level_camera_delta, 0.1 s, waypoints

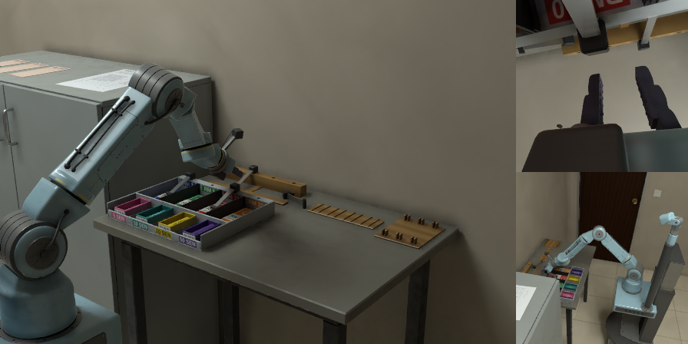R -64 626 1829, 51 58 63, -78 1 63, 34. Base. Camera 724, 0 32 95, 100 1 0

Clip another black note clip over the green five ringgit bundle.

R515493558500500501500 B500500500
